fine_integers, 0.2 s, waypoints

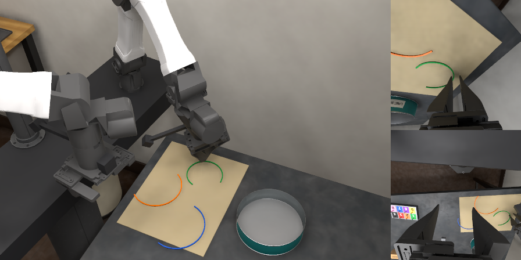R 255 -78 154, 2 -1 -100, 3 100 0, 75. L 360 194 21, 22 31 -93, -68 73 8, 16. Camera 796 -444 892, -41 58 -71, 84 54 -5
25490,-7831,15386,470,31166,-81,7500,35957,19447,2149,-10092,26153,3060,1606

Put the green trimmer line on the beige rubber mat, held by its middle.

25477,-7826,15392,624,31217,-158,7500,35234,19650,8977,-10157,25327,1779,1597
